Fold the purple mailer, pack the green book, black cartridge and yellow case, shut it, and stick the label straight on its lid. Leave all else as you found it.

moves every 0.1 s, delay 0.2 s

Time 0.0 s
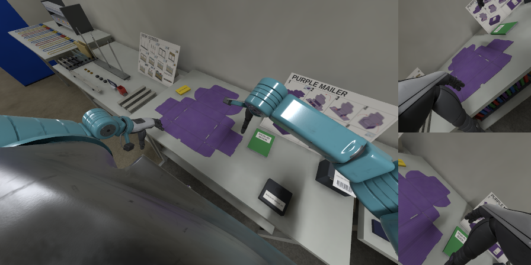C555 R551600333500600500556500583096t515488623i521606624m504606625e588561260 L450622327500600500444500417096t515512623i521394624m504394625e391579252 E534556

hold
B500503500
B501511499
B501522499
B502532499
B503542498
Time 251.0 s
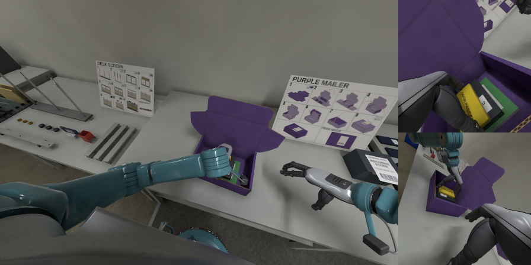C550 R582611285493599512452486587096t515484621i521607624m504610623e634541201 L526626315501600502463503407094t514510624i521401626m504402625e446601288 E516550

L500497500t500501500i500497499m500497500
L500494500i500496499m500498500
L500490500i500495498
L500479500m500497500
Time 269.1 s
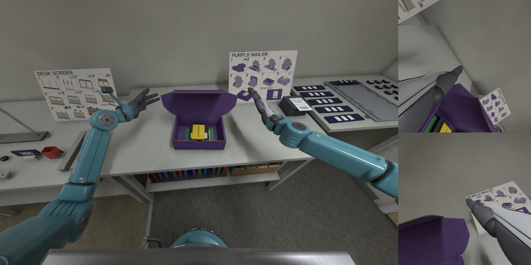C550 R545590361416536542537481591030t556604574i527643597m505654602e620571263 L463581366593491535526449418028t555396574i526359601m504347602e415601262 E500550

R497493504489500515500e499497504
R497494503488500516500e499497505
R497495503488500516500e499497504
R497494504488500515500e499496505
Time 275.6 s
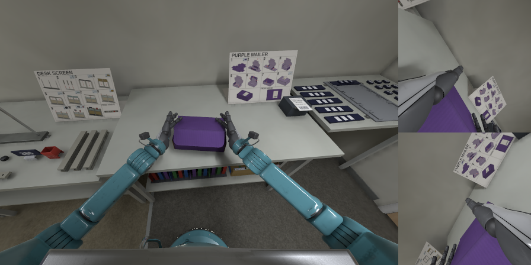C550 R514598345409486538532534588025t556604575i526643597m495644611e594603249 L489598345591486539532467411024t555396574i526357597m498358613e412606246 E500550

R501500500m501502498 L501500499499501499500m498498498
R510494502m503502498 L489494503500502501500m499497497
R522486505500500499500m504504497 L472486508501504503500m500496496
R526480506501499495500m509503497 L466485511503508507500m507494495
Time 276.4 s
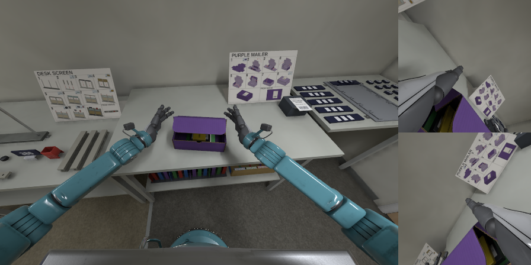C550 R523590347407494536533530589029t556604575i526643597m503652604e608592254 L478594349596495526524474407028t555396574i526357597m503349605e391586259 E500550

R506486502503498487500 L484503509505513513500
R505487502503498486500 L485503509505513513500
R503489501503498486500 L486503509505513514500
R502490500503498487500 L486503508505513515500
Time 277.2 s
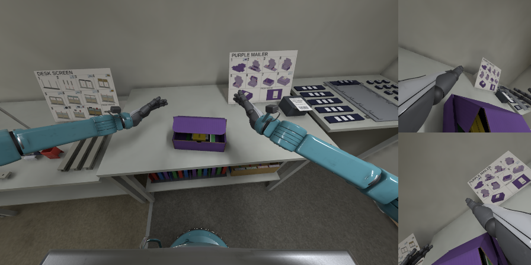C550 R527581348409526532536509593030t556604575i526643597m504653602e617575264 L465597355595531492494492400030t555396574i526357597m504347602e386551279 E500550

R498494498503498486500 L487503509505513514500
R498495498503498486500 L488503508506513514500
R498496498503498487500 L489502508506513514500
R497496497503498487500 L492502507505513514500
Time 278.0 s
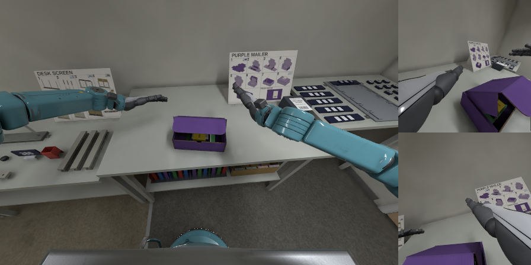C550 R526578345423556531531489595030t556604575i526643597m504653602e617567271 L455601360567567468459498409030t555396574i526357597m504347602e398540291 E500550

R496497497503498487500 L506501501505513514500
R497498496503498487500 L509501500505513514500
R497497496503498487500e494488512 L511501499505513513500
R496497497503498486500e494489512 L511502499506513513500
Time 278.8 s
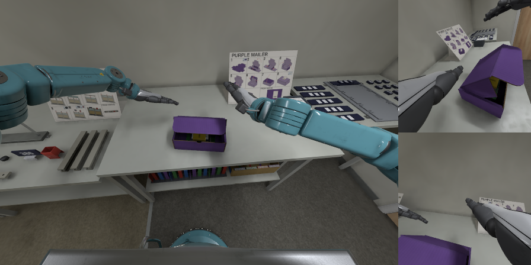C550 R523577343448579533518472594030t556604575i526643597m504653602e612560280 L460603360522591464430489429030t555396574i526357597m504347602e413531299 E500550

R498499499501499496500 L504501500502504504500
hold
hold
L500500500500500500500
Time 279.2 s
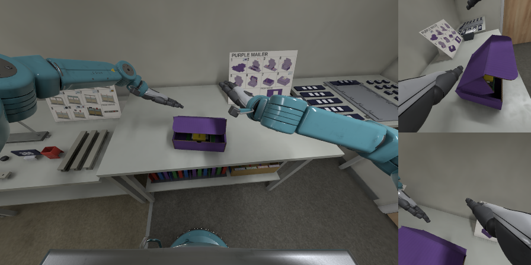C550 R523577342456583534513468594030t556604575i526643597m504653602e611559283 L462604360508594466425484436030t555396574i526357597m504347602e415530300 E500550

hold
hold
L500500499
R501500501
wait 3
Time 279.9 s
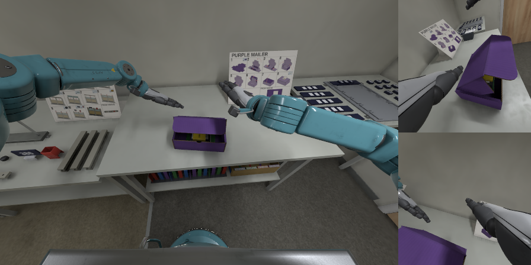C550 R523577342456583534513468594030t556604575i526643597m504653602e611559282 L462603359508594466425484436030t555396574i526357597m504347602e415530300 E500550

Rt505497502i500498503m500499501
Rt520476514i498488512m500491508
Rt519447533i496478519m500475517
Rt494420545i496469522m500468519
Rt449407537i497478514m500469514
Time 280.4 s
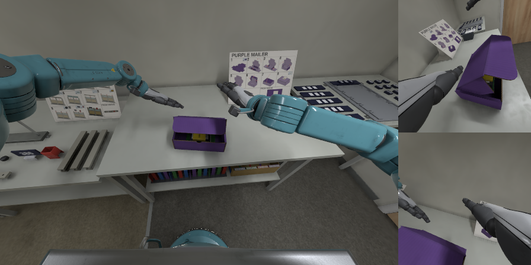C550 R523577342456583534513468594039t573584587i525633608m504644611e611559282 L462604359508594466425484436030t555396574i526357597m504347602e415530300 E500550

Rt446431520i498484508m500478507
Rt458464505i499491504m500485503
Rt482483497
Rt491492497
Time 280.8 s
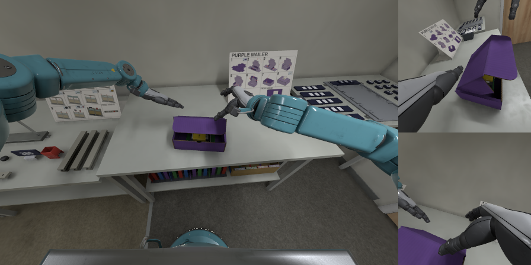C550 R523577342456583534513468594096t525496625i521608623m505610625e611559282 L462604359508594466425484436030t555396574i526357597m504347602e415530300 E500550

Rt495495498
Rt497503500i500499500m500498500
R495501499501500497500t498511501i500494501m500493500 L503501500500501500500
R488502498502500492500t499516501i500489501m500488500 L508502501500502500500
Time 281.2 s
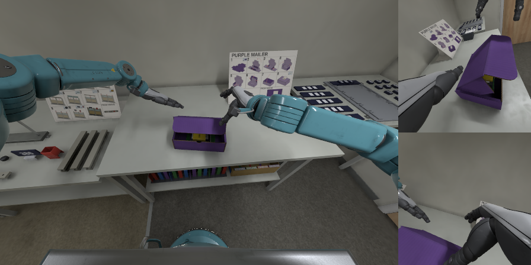C550 R523577342456583534513468594096t516489623i521605624m505607625e611559282 L462604359508594466425484436030t555396574i526357597m504347602e415530300 E500550

R484502498502500489500t500515501i500485501m500488500 L511503502500503500500
R483501499503500489500t500513500i500487500m500488500 L512504502500503500500
R483502499503500489500t500514500i500489500m500488500 L512505501500503500500
R484502499503500489500t500506500i500489500m500488500e476495517 L511506501500502500500
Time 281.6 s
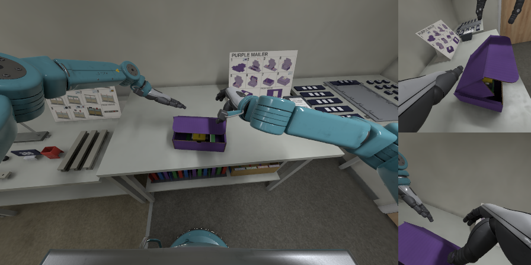C550 R518578342466587536508464593070t515507624i521590626m505593625e603559288 L466605360507594466422484439030t555396574i526357597m504347602e418532301 E500550

R484502498502500489500t500506500i500489500m499488500e476493516 L509508502500502500500
R483502498502500489500t500503500i500495500m499495500 L506510502
R483503498503500489500i500496500m500495500 L504511501500501500500
R483503498503500489500t500501500m500499500 L501512500
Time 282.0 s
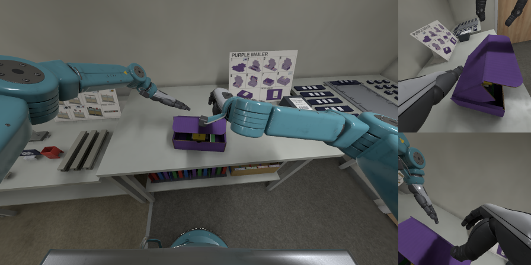C550 R511579341481590540502460592048t515515624i521578625m504579625e593557295 L470608361506594465421484441030t555396574i526357597m504347602e422535303 E500550

R483503498502500489500t500508499i500493499m500496499 L500513500
R484502499502500489500t500501500i500499500m500498500 L500513500
R488505500502500492500i500501500m500499500 L501511500
R495509501502499497500 L500508500
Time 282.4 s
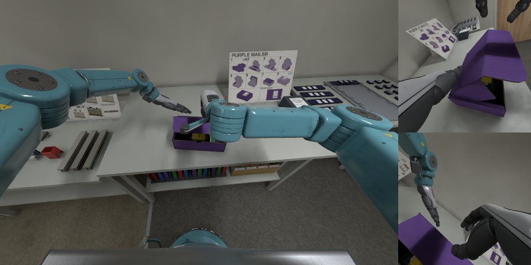C550 R505580341495590543496457590040t515520624i521573625m504576625e582556300 L470613361506594465420484442030t555396574i526357597m504347602e424539303 E500550

R500511502 L500506500
R501512502501500500500 L500506500
R500511502501500500500e500503499 L500506500
R500511502501500500500e501502499 L500506500
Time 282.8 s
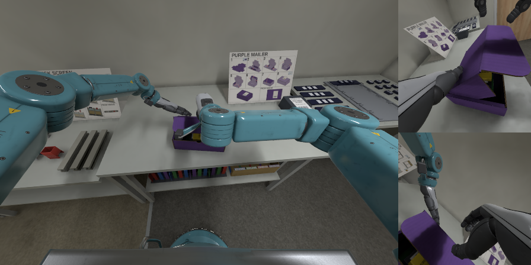C550 R504584341497589545494455589044t515518624i521576625m504577625e580558300 L470616361506594466420484442030t555396574i526357597m504347602e424541303 E500550

R501511503502500500500 L500507500i501500500
R500511503 L500508499t502501501
R500508502 Lt503501501i500501501
L499505498t502501501
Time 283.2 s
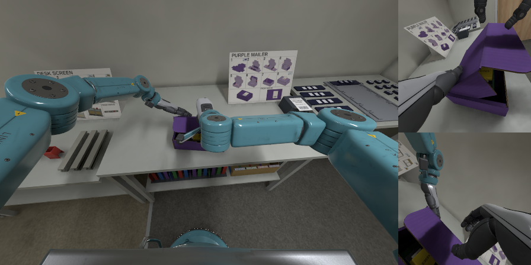C550 R504588343497588547494453588044t515518624i521576625m504577625e580559299 L470618361507594466421485441030t556396573i527355595m504347602e425543303 E500550

R500501500 Lt500500501
Lt498500501i499502501
L500503498t498500502i499502502
R500502500 Li499503503
R500508501502500501500 Li499502502
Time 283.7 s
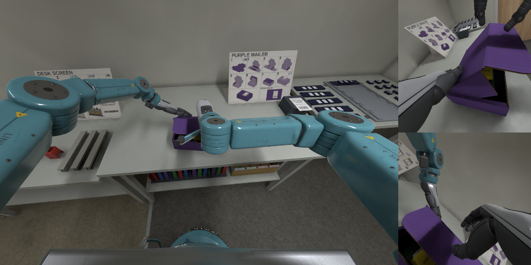C550 R504589343498588547494453588044t515518624i521576625m504577625e581560299 L470618361508594466421485441030t556396574i527355595m504346602e425543303 E500550

R500514502 Lt499501502i499502503
R500518503503500500500 Lt500501502i499503503
R501519503
R501518504502500500500e500507498 Lt499500501i499503504
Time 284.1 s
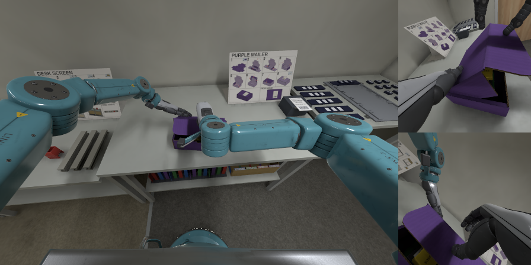C550 R504593343497587548494452587044t515517624i521576625m504577625e581563298 L470618361508594466421485441031t555396575i527355595m504346602e425543303 E500550

R501518505502500500500e500506498 Lt500499499m500501501
R500518505503500500500e499507497 Lt501500499
R500519504503500500500 Li499504504
R500519502505500501500 Lt500500499m500501502
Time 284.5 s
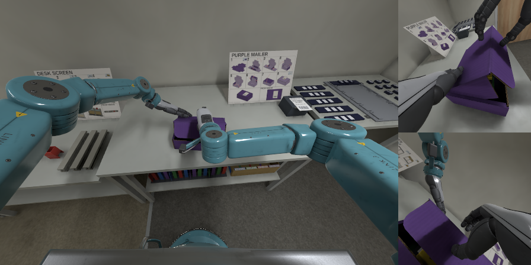C550 R504600345497586551494449586044t515517624i521576625m504577625e581566297 L470618361507594466421485441031t555396575i527356596m504346601e425543303 E500550

R501519500507500501500
R501519498510500501500 Li500503503m501502503
R500517496510500501500t500502500 Li500501502
R500511497507500500500t500503500 Lm501504504
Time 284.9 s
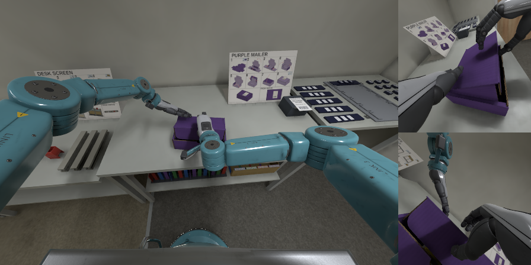C550 R504607345496582558495442581046t515516624i521576625m504577625e580571295 L470619361507594466421485441030t555396574i526358598m504345601e425543303 E500550

Li500502502
Ri500499500 Li500501501
Rt500503500 Lm501502502
Li500499500
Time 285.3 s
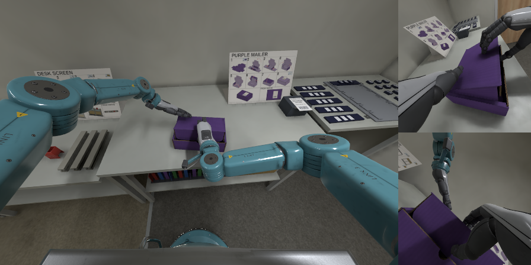C550 R504611344496577564495436576046t515516624i521577625m504577625e579574293 L470619361507594466421485441029t555396574i527358599m504346601e425543303 E500550

R499502500496500500500i500498500
R499503499490500500500e500494504 Li499500500m501503503
R498504498486500499500m500499500 Li499503502
R497504497485500499500 Lm501504504
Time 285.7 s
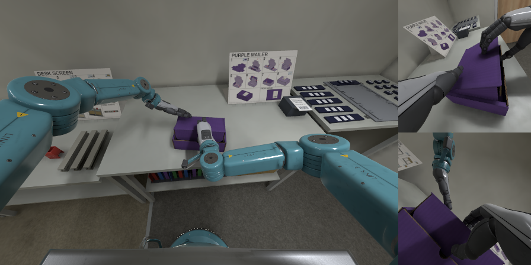C550 R504611344496580559495441580046t515516625i521578626m504577625e579573294 L470619361507594466421485441030t555396574i527357598m504345600e425543303 E500550

R497503497489500499500i500497500 Li500500499
R498502498t499503500 Lm501504505
Rt499500500m501498500 Li500497498m501504505
Rt500499500i500497500
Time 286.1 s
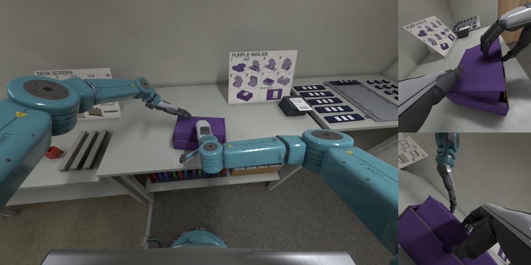C550 R504612342497588547495453588043t515519624i521577626m504578625e579571295 L470619361507594466421485441029t555396574i526358598m504346601e425543303 E500550

Rt500498500m501497500
R500502500498499500500i501497499m500497500 Li501500500
R500504499491500499500 Li500501500
R500505499484500499500 Lm501505505
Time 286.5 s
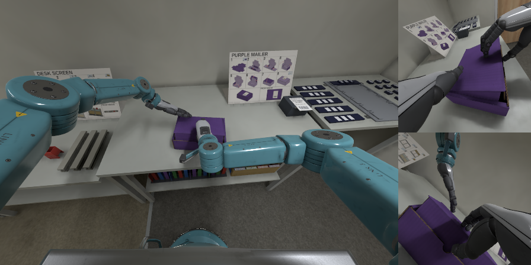C550 R504612342497589546494454588044t515518624i521576626m505577626e579571295 L470619361507594466421485441030t555396574i526356597m504346601e425543303 E500550

R499506499480500499500e498490505
R500507500480500499500m500497499e497489505 Li500501500
R500507500480500498500i499501501e496491505 Li500501500m500505506
R500509500482500499500i499502501e495495504 Li501497496
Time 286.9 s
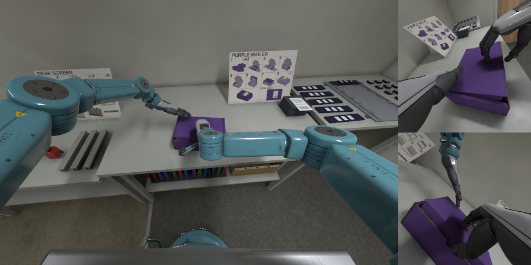C550 R503615341499597523494477597043t515518624i522574625m504577626e579568296 L470619361507594466421485441028t555396574i526360601m505347602e425543303 E500550

R499509500488500499500
R500508500495500500500m499500500
R500506500m500501500 Lm500504505
R500503500m500502500 L496499500i500497496
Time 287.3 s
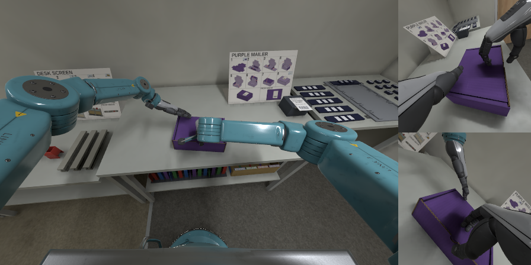C550 R503617341500600506494494600043t515517624i521576625m504574625e577566298 L470618361507594466421485441028t555396574i527360601m504347602e425543303 E500550

R500496500i501501500 L486491501m501504504
R500488500 L476482502m501506506
R500480500 L472477502m500503503
R500479500 L472475502m500497497
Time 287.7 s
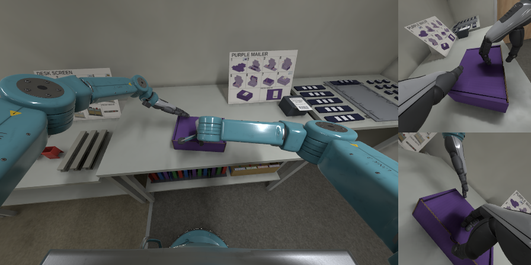C550 R503615340500600506493494600044t515517624i521577626m504576625e577566297 L465615361506594466420484442026t555396574i526360601m505351607e421540302 E500550

R501480500 L473476502m499495495
R500482500i500499500 L476479502
R500489500 L485488501
Lm500499499
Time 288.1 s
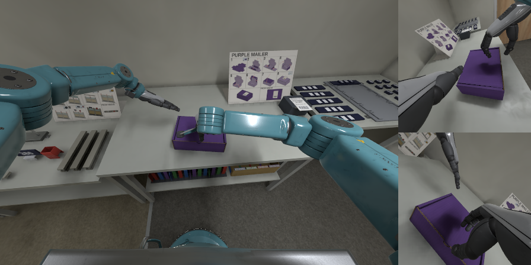C550 R503607340500600506494494600044t515517624i522577625m504576625e578562299 L454605362506594466420484442028t555396574i526360601m504347603e415536300 E500550

L500500500m500499499
Lm500500499
Lm500501500
B502495506
B505485519
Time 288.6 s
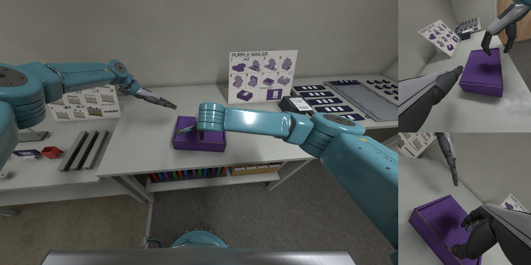C550 R503606340500600506494494600044t515517624i521576625m504576625e578562299 L453604362506594466420484442028t555396574i526360601m504347602e415535300 E500550

B508473536
B511462551
B514454562
B516450566
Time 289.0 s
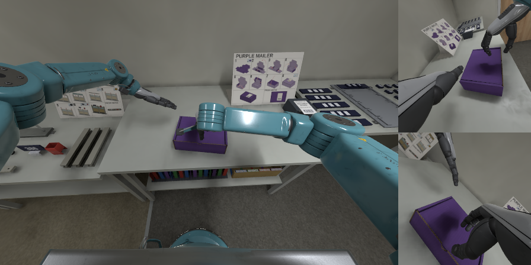C550 R503606340500600506494494600044t515517624i521576625m504576625e578562301 L453604362506594466420484442028t555396574i526360601m504347602e415535299 E500550

B516450566
B515455560
B512463550
B508474535
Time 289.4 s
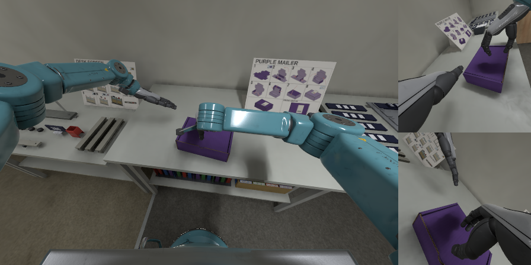C550 R503606340500600505494495600044t515517624i521576625m504576625e578562301 L453604362506594466420484442028t555396574i526360601m504347602e415535299 E500550

B504487518
hold
hold
hold
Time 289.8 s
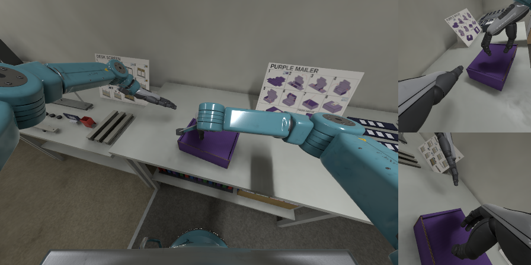C550 R503606340500600505494495600044t515517624i521576625m504576625e577562299 L453604362506594466420484442028t555396574i526359601m504347602e414535300 E500550

hold
hold
hold
hold
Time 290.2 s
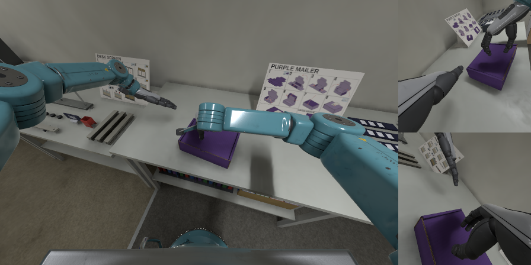C550 R503606340500600506494494600044t515517624i521576625m504576625e578562299 L453604362506594466420484442028t555396574i526359601m504347602e415535300 E500550

Li500501500 E489500
Li500497496 E464500
E431500
E405500
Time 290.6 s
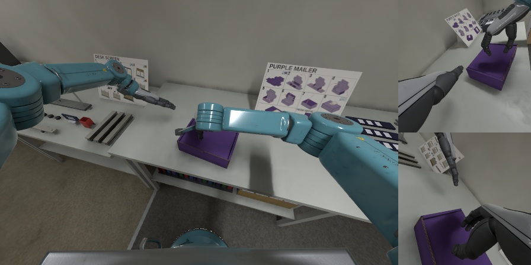C550 R498606340500600506489494599044t515517624i521576625m504576625e574562302 L447604359508594466423484438027t555396574i526361603m504347602e412535296 E497550

E395500
E406500
Li500501500 E436500
Li501497496
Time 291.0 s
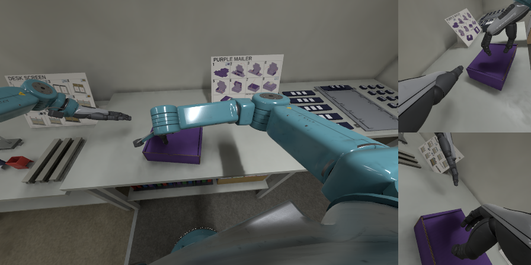C550 R455606330497600505450494586044t515517624i521576625m504576625e539562326 L400604327521594472454484412028t555396574i526359601m504347602e393535255 E474550

hold
hold
hold
Li500497496
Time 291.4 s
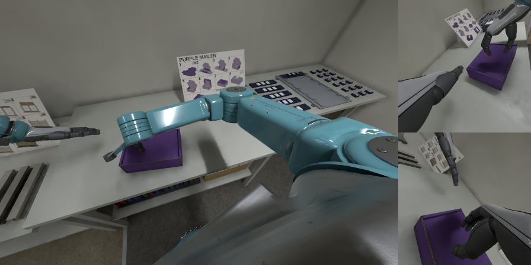C550 R443606324497600505440494580044t515517624i521576625m504576625e528562329 L389604314524594474465484408028t555396574i527359600m504347602e391535242 E467550

Li500501500
R501500501t500502500i500498500m500499500 Li500497496
R518500507502501501500t500505500i500495500m500496500
R539500516505502503500i500495500
R553500522507503504500t500505500i500495500m500496500
R555500523508504504500t500501500i500499500m500501500e557497509 Li500501500
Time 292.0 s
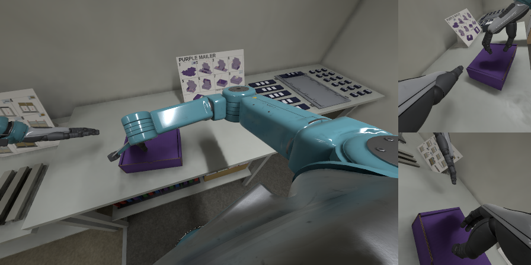C550 R451606327495600508442491581037t515521624i521572625m504573625e536562332 L389604314524594474465484408028t555396574i526359601m504347602e391535242 E467550

R554500523508504503500t501509498i499494499m500497500e557494505 Li500497496
R554500523507504503500t500502500i500499500e559494500
R555501523507504503500t501508499i500494499e560494495
R554501523507504504500t500497500i500502500e561491490
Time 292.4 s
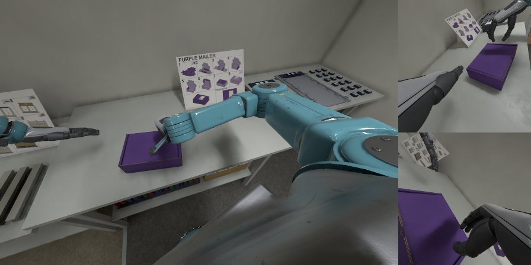C550 R473606337490598519447478582027t515527624i521567625m504571625e560561334 L389604314524594474465484408028t555396574i526360601m504347602e391535242 E467550

R553500523508503504500t500498500 Li500501500
R554500523507503503500 Li501497496
R555500523507504503500
R554500523508504504500
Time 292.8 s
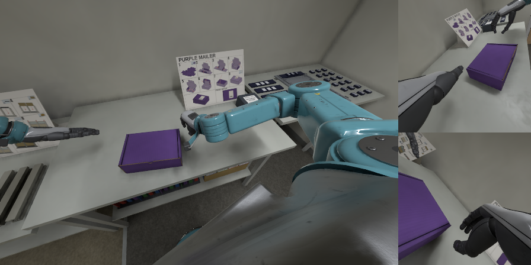C550 R495606347486594530452467581029t515525624i521569625m504570625e585557328 L389605314524594474465484408027t555396574i526361602m504347602e391535242 E467550

R554501523508504504500
R554501523507503503500
R554500524507503503500 Li500501500
R554500524508504504500
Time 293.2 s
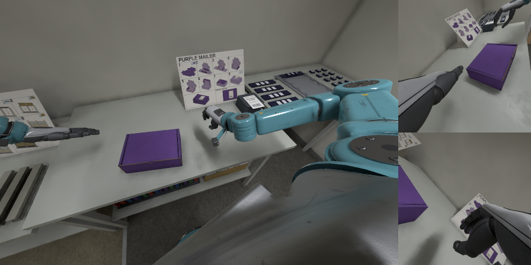C550 R518606357483590541458456580029t515525624i521569625m504570625e605549315 L389605314524594474465484408028t555396574i527359600m504347602e391535242 E467550

R554501523508504504500 Li500501500
R554501523507504504500 Li500495494
R554500523507504504500
R554500523508504504500e512489481
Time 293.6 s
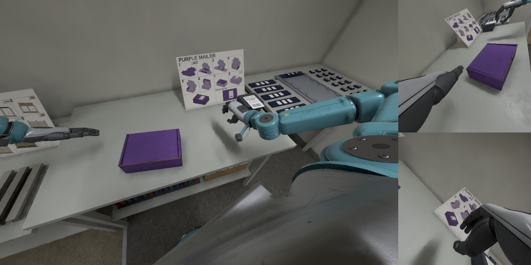C550 R540606367480584551465445576029t515525624i521569625m504570625e616539304 L389605314524594474465484408027t555396574i526362604m504347602e391535242 E467550

R554501523508503503500
R554500524508504504500
R554500523507504504500
R552501523507503504500
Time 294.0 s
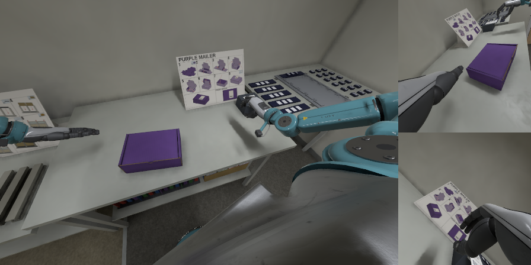C550 R563605377479577561472436571029t515525624i521569625m504570625e620534297 L389604314524594474465484408028t555396574i526359601m504347602e391535242 E467550

R542500519506503503500 Li500501500
R529500513504502502500 Li501497496
R522500509503502502500
R521500509503502502500
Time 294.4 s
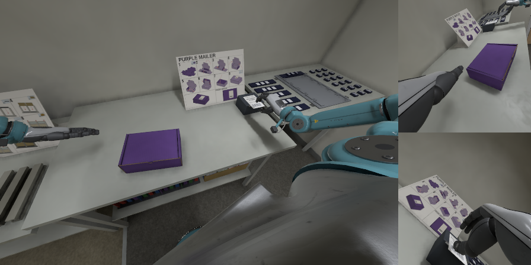C550 R580605384478570568477429567029t515525624i521569625m504570625e620534297 L389604314524594474465484408027t555396574i526361603m504347602e391535242 E467550

R520500509503502501500e502508498
R514500507503501501500e503510496 Li500497496
R507500503e503507495 Li500501500
Re501503498 Li500497496
